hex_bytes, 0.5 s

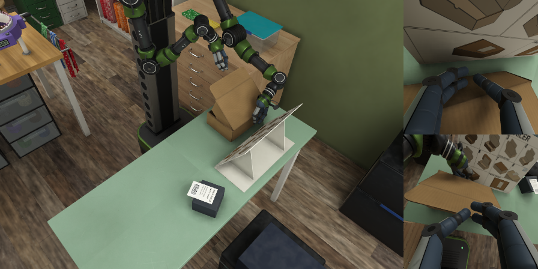R 139 906 1201, 40 77 -50, -48 -30 -83, 0, tips 0 -9 144, 12 8 146, -12 8 146. L 318 1135 1051, -23 90 -38, -70 -43 -58, 8, tips 0 13 145, 12 -12 147, -12 -12 147. Base. Camera 1204, 2 77 64, 100 -2 0

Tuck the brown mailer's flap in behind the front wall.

90080B9AE968643A50FFF8008627E08007B47EA80079F7EC800800800800800800F0A800800800800800800800800800800800800
